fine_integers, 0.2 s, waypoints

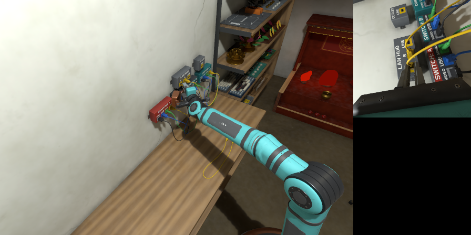R 873 -278 355, 86 -51 0, 0 0 -100, 12. Camera 213 449 1037, 52 -51 -68, -73 -68 -6
87273,-27779,35513,-9059,15918,-15887,1179

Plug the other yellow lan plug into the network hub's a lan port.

88370,-27702,35316,-8944,16073,-15845,0
